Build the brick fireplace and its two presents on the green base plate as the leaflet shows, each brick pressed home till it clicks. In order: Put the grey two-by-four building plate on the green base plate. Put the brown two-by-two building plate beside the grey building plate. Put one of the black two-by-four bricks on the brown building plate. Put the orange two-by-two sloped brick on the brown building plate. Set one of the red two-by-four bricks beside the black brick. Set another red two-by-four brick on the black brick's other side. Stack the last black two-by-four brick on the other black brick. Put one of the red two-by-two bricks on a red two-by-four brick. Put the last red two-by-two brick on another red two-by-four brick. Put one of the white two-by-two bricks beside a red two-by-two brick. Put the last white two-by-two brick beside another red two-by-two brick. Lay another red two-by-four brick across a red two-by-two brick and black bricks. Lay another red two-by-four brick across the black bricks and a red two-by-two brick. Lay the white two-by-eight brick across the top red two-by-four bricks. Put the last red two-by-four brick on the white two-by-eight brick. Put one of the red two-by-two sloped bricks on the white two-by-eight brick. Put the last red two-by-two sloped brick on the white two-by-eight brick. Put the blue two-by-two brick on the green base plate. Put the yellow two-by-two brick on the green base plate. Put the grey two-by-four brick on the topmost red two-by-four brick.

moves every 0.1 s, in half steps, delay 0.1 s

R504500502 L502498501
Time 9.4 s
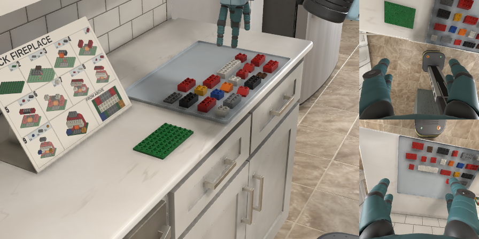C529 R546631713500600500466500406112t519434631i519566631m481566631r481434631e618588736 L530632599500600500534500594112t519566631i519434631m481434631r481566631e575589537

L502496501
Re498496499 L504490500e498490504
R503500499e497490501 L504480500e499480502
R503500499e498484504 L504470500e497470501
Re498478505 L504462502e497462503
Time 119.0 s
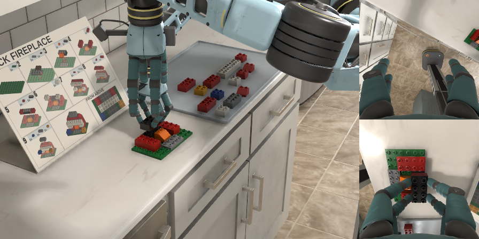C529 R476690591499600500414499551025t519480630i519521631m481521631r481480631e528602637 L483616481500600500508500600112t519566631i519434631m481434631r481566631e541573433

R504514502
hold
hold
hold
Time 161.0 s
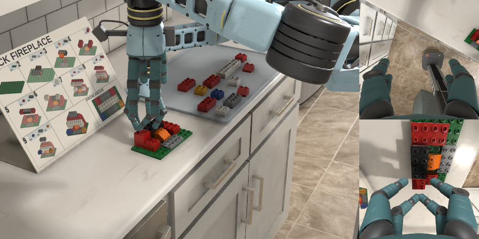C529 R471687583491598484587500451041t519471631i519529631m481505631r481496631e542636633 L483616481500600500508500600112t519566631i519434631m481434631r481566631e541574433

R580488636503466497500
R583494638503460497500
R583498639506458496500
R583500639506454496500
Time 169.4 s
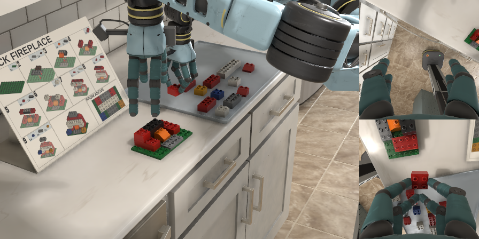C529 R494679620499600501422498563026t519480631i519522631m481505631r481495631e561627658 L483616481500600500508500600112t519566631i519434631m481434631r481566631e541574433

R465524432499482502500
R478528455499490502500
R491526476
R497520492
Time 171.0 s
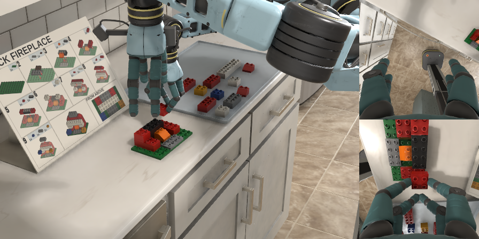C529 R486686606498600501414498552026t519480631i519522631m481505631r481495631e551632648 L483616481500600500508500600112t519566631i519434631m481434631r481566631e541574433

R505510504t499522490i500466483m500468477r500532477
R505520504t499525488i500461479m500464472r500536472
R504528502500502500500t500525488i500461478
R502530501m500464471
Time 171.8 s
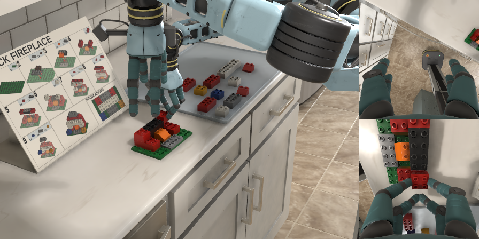C529 R486692606498600501415498553025t519481630i519522631m481505631r481496631e552634647 L483616481500600500508500600112t519566631i519434631m481434631r481566631e541574433

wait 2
R502500496
R501500492
R501504494
R502508496
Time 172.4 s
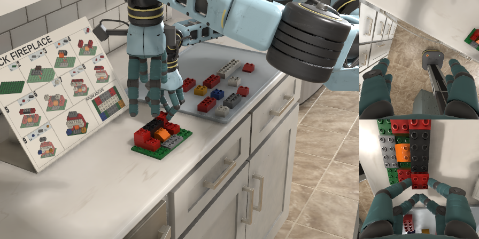C529 R486692605498600501415498552025t519481630i519522631m481505631r481496631e551634647 L483616481500600500508500600112t519566631i519434631m481434631r481566631e541574433

hold
R502504501
R500500504
hold
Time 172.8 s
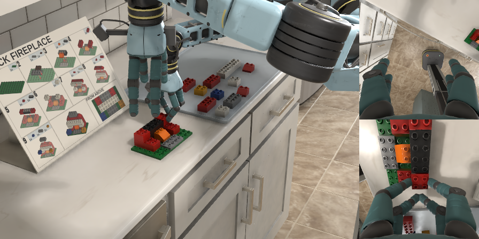C529 R485693605498600501415498552025t519481630i519522631m481505631r481496631e551634646 L483615481500600500508500600112t519566631i519434631m481434631r481566631e541574433

R503500503
R509500500
R509500495
R503500493
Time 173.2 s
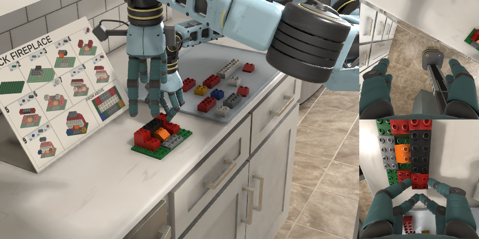C529 R486693605498600501415498552025t519481630i519522631m481505631r481496631e551634647 L483616481500600500508500600112t519566631i519434631m481434631r481566631e541574433

R499502497
R497504503i500460477
R500514504e503510493
R501524503
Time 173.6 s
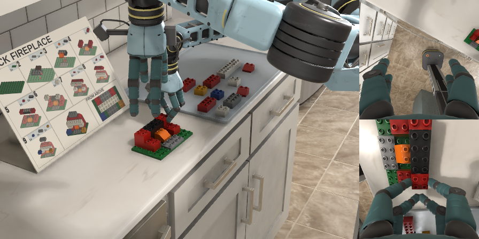C529 R486693605498600501415498552025t519481630i519522631m481505631r481496631e551634646 L483615481500600500508500600112t519566631i519434631m481434631r481566631e541574433

R503526503
R503518503
R503508503i500462479
R503500503
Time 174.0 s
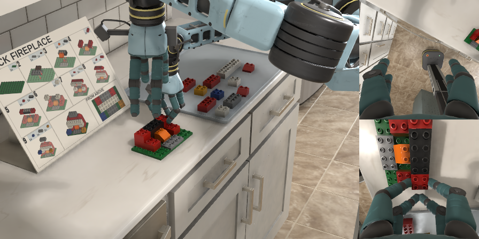C529 R486694605497600500415497552024t519481630i519522630m481505631r481496631e552635646 L483615481500600500508500600112t519566631i519434631m481434631r481566631e541574434

R503498503
hold
hold
hold
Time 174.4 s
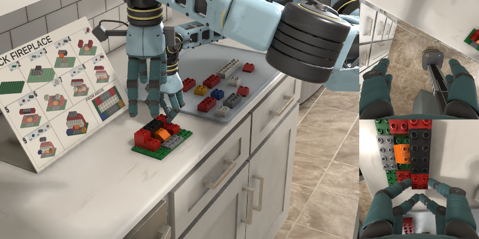C529 R486694605498600500415498552025t519481630i519522630m481505631r481496631e552635646 L483616481500600500508500600112t519566631i519434631m481434631r481566631e541574433

Rt500492500i500501499
Rt500483500i500510500
R502500501t500484499
Rt500488499i500511500
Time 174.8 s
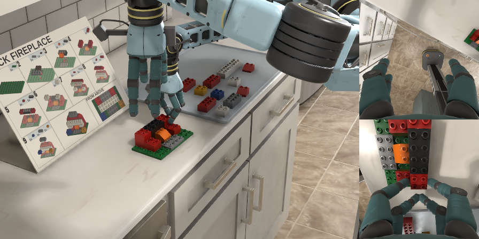C529 R486694605498600501415498552038t519471630i519526630m481505631r481496631e552635646 L483616481500600500508500600112t519566631i519434631m481434631r481566631e541574433

Rt500501501i500503501
Rt500506502i500499501
Ri500497501
Ri500497500
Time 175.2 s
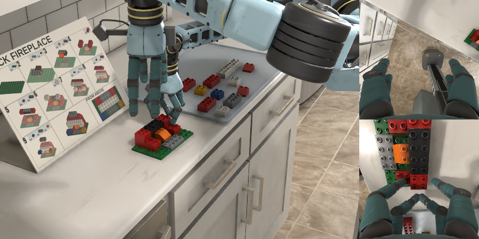C529 R486694605498600501415498552046t519469631i519531631m481505631r481496631e552635646 L483616481500600500508500600112t519566631i519434631m481434631r481566631e541574433

Rt500502500
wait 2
R502488501
R507476505500502500500
R519464522500508500500
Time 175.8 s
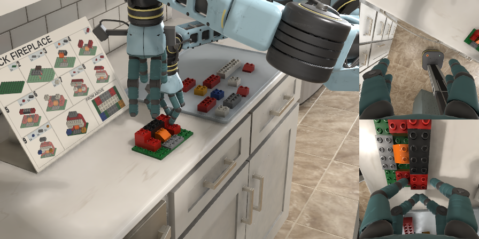C529 R486694605498600501415498552041t519472631i519529631m481505631r481496631e552635646 L483616481500600500508500600112t519566631i519434631m481434631r481566631e541574433

R538460543500518500500
R562464571500534500500
R583472598498550499500
R598480615498568499500
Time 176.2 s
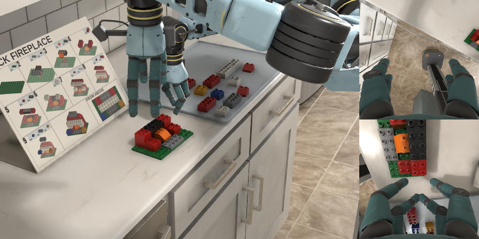C529 R491688611498600501420497560041t519472631i519529631m481505631r481496631e557632652 L483616481501600500508500600112t519566631i519434631m481434631r481566631e541574433

R603488622499580497500
R605492623499588497500
R605496623499592497500
R605498623499596497500
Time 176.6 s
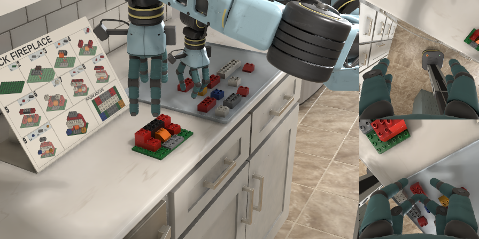C529 R507685631498600501453498588041t519472631i519529631m481505631r481496631e575621667 L483615481500600500508500600112t519566631i519434631m481434631r481566631e541574433

R605500623499594497500
R604502621499590497500
R601504617498582499500
R592506609498568499500
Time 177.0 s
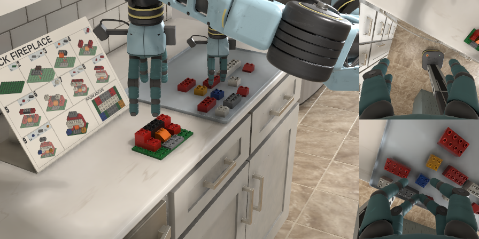C529 R525686652499600501506499600041t519472631i519529631m481505631r481496631e588593674 L483615481500600500508500600112t519566631i519434631m481434631r481566631e541574433

R580512597498554499500
R564520577500538500500
R549526557501526498500
R533526534
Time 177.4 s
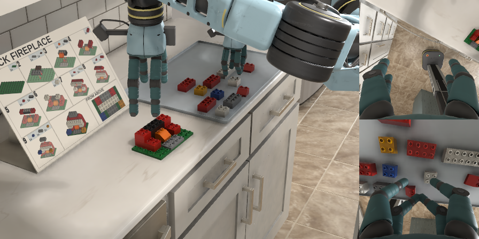C529 R539688669499600499541501591041t519472631i519529631m481505631r481496631e591576671 L483615481500600500508500600112t519566631i519434631m481434631r481566631e541574433

R517524516501506498500
R505516502
hold
hold
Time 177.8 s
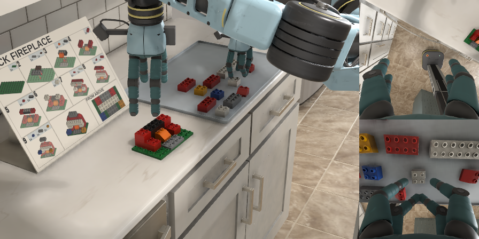C529 R543692673500600500546500589041t519472631i519529631m481505631r481496631e591577672 L483615482500600500508500600112t519566631i519434631m481434631r481566631e541574434

hold
hold
R503498499
R503504499
R503512497
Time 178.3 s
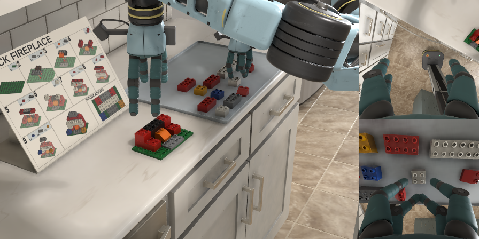C529 R543693673500600500546500589041t519472631i519529631m481505631r481496631e591578672 L483615481500600500508500600112t519566631i519434631m481434631r481566631e541574433

R502520496
R502526496
R503524499
R503520499
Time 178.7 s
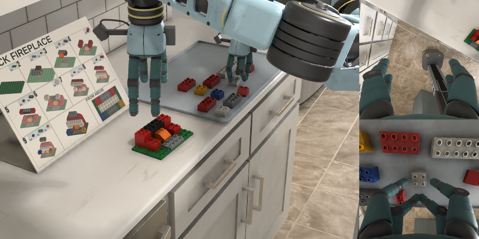C529 R543696673500600500546500589041t519472631i519529631m481505631r481496631e590580672 L483615481500600500508500600112t519566631i519434631m481434631r481566631e541574433

R503514499
hold
R501504498
R501500498502498501500
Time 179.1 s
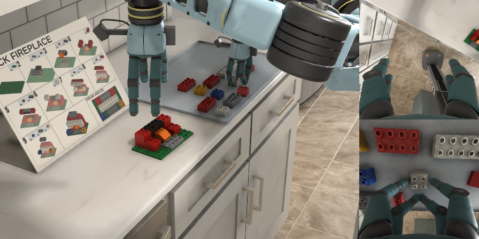C529 R543699673500600500546500589041t519472631i519529631m481505631r481496631e590583673 L483615481500600500508500600112t519566631i519434631m481434631r481566631e541574433

hold
hold
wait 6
Rt500505500i500495500m500500501r500500501
Rr500499500
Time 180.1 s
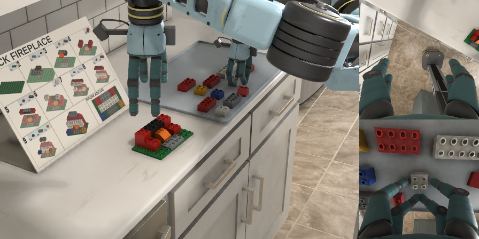C529 R543699673500600500545500589041t519472631i519529631m481505631r481496631e590583673 L483615481500600500508500600112t519566631i519434631m481434631r481566631e541574433

Rm500501500r500499500
Rt500505500i500495500
Rt500505500i500496500m500499499
Ri500496500
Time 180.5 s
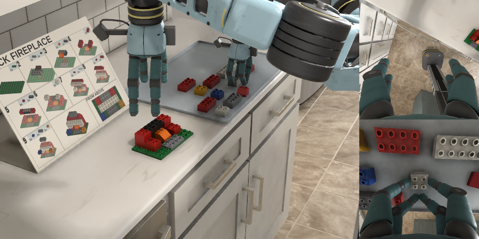C529 R543699673500600500545500589031t519477631i519524631m481507632r481493631e590583673 L483615481500600500508500600112t519566631i519434631m481434631r481566631e541574433

Rt500503499i500494498m500493497r500506497
Rt500507498i500487496m500487494r500513494
Rt500511496i500481493m500481490r500518490
Ri500482494
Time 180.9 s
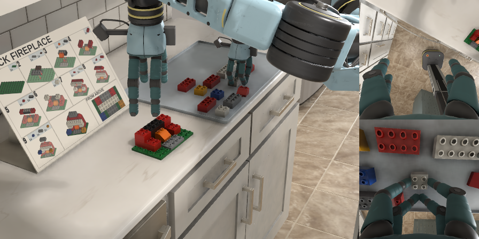C529 R543699673500600500545500589027t519479631i519522631m481506631r481494631e590583673 L483615481500600500508500600112t519566631i519434631m481434631r481566631e541574433

Rt500511496i500482494m500481490r500518491
hold
R502492496
R503482497
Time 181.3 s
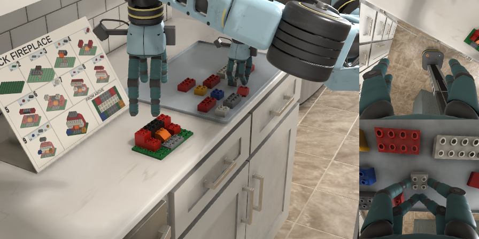C529 R543699673500600500545500589026t519480630i519522631m481505631r481495631e590583673 L483615481500600500508500600112t519566631i519434631m481434631r481566631e541574433

R496460489
R487438475
R469426447
R449428412498502499500
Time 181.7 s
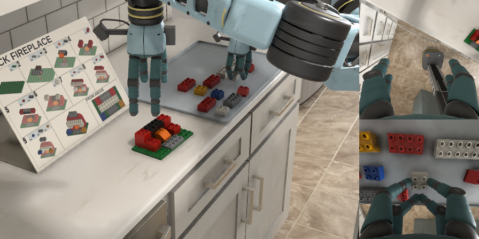C529 R541692670500600501545499589026t519480630i519522631m481505631r481495631e590579672 L483615482500600500508500600112t519566631i519434631m481434631r481566631e541574433

R433440385
R422454369
R418468363499502502500
R417476362499504502500
